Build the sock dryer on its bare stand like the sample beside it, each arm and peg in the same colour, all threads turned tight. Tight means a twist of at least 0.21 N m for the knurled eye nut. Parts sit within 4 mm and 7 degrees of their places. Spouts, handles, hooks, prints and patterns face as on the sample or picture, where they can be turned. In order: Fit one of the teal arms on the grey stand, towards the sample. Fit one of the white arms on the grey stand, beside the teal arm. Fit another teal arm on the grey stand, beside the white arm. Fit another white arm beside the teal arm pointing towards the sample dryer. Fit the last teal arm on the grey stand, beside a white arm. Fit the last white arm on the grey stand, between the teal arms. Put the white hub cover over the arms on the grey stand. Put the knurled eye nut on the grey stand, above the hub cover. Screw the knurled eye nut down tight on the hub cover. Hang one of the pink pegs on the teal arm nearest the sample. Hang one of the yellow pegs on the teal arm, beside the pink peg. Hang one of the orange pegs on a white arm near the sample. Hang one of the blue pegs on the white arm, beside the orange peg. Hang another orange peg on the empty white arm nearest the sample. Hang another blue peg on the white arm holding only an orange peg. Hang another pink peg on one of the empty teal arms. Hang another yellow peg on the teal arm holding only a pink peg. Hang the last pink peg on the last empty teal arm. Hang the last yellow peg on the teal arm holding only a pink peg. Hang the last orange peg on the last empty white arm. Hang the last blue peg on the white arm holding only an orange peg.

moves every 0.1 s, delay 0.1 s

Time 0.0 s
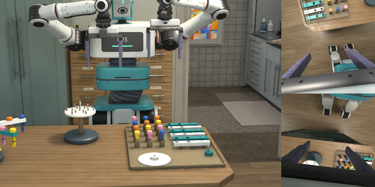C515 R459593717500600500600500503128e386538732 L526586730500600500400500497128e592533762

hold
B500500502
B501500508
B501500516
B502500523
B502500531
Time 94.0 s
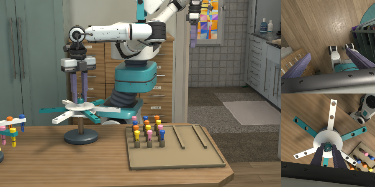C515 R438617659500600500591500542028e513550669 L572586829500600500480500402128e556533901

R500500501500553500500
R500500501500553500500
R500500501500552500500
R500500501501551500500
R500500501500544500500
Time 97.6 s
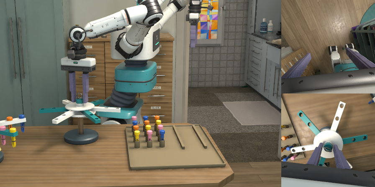C515 R438618659500600499402500522039e508530678 L572586829500600500480500402128e556533901

R500500500500448500500
R500500500500448500500e491484511
R500499500500449500500
R500500500500456500500
R500500500500466500500
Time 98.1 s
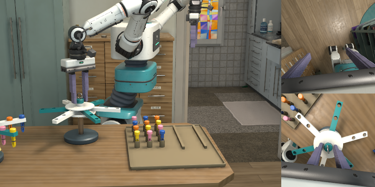C515 R438617659501600500427500432039e503521684 L572586829500600500480500402128e556533901

R500500500500481500500
hold
R500500500500499501500
R500500501500500501460
hold
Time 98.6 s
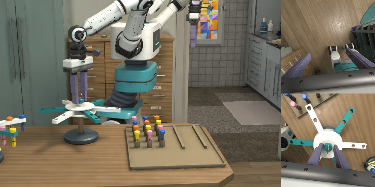C515 R438617659500600500445500416039e500517686 L572586829500600500480500402128e556533901

R500500500
hold
hold
hold
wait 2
R500500500500513499500
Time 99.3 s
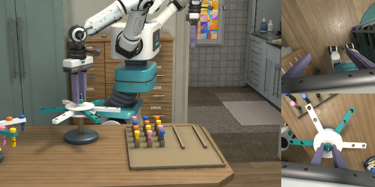C515 R438617659500600500445500416029e500517687 L572586829500600500480500402128e556533901

R500500500500528499500
R500500500500540500500
R500500500501548500500
R500500500500551500500
R500501500500552500500
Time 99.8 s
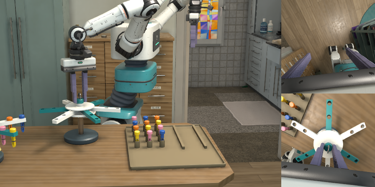C515 R438617659500600500405500467029e504523682 L572586829500600500480500402128e556533901

R500501500500552500500
R500501500500552500500
R500501500500552500500
R500501500500552500500
R500501500500552500500
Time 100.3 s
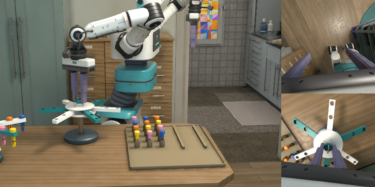C515 R438617659500600500420500560029e510533676 L572586829500600500480500402128e556533901

R500501500500552500500
R500501500500552500500
R499501500499552500500
R499501500499552500500
R499501500500553500500
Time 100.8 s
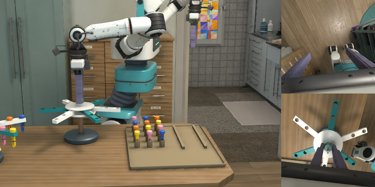C515 R438617659500600500506500600029e512542672 L572586829500600500480500402128e556533901

R499501501500553500500
R500501501500552501500
R500501501500552500500
R500501501500552500500
R499501501500552500500
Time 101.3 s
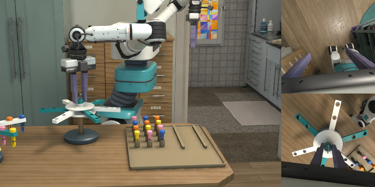C515 R438618659500600500586500550029e513549669 L572586829500600500480500402128e556533901

R500501501500552500500
R500501501500553500500
R500501501500553500500
R500501501500552500500
R500501501500551500500
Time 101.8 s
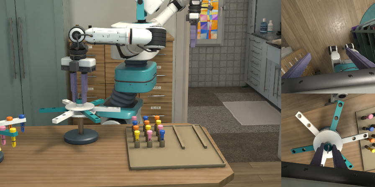C515 R438618659500600500590500456029e513555667 L572586829500600500480500402128e556533901

R500501501500544500500
R500501501500534500511
R500501501500519500500
R500501501500507500500
hold
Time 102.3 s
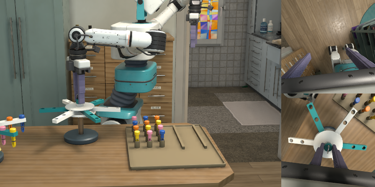C515 R438618659500600500548500412037e512558666 L572586829500600500480500402128e556533901

hold
hold
R501500500500486500500
R500500500501472500500
R500500500501460500500
R500500499500452500500
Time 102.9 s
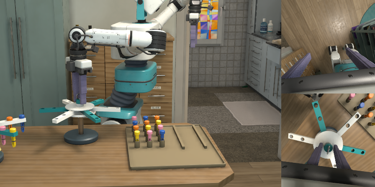C515 R438618660500600500565500424040e513557667 L572586829500600500480500402128e556533901

R500500500500449500500
R500499500500448500500
R500499500500448500500
R500500500500448500500
R500500500500448500500
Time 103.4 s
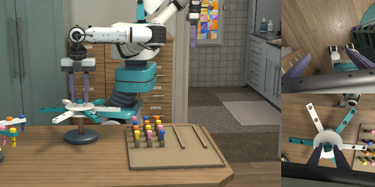C515 R438618659500600500600500508040e513552668 L572586829500600500480500402128e556533901

R500500500500448500500
R500500500500448501500
R500500500500448501500
R500500500500448500500e499491503
R500500500500448500500
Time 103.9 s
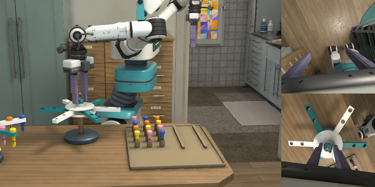C515 R438618659500600500549500587040e513546671 L572586829500600500480500402128e556533901

R500500500500448500500
R500500500500448500500
R500500500500447500500
R500500500500447500500
R500500500500448501500
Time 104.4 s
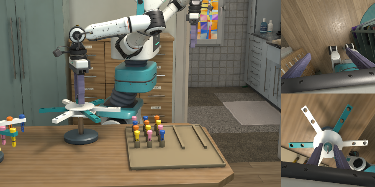C515 R438618659500600499455501589040e511539673 L572586829500600500480500402128e556533901

R500500499500448501500
R500500500500448500500
R500500500500448500500
R500499500500448500500
R500500500501448500500
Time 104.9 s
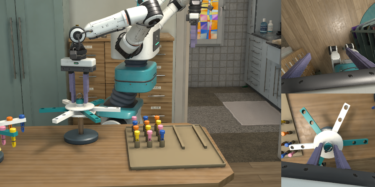C515 R438618659500600499401500511040e508530678 L572586829500600500480500402128e556533901

R499500500500448500500
R500500500500450500500
R500499500500457500500
R500500500500466500500
R500500500500480500500
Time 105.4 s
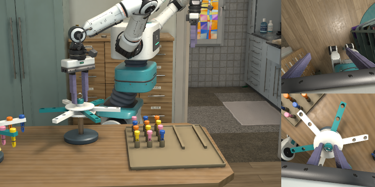C515 R438618659501600500431500427040e502520684 L572586829500600500480500402128e556533901

hold
hold
R500500500500501500460
hold
hold
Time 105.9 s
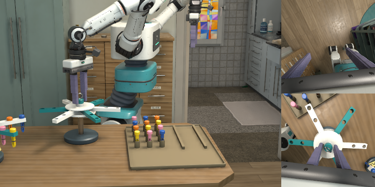C515 R438618659501600500445500416040e501518685 L572586829500600500480500402128e556533901

hold
hold
hold
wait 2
R500500500500513500500
R500500500500527500500
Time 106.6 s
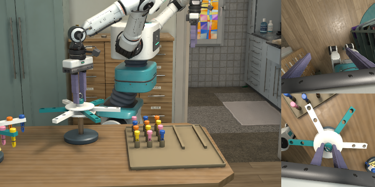C515 R438618659501600500443500418028e501518685 L572586829500600500480500402128e556533901

R500500500500540500500
R500500500500548500500
R500500500500551500500
R500500500500552500500
R500501500500552500500
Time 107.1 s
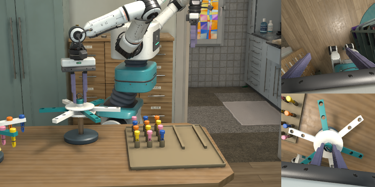C515 R438618659501600499401500486028e506526680 L572586829500600500480500402128e556533901

R500501500500552500500
R500501500500552500500
R500501500500552500500
R500501500500552500500
R500501500500552500500
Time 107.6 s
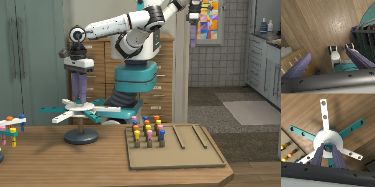C515 R438618659500600499434500575028e510536675 L572586829500600500480500402128e556533901

R500501500500552500500
R500501500500552500500
R500501500500552500500
R500501500500552500500
R499501501500553500500
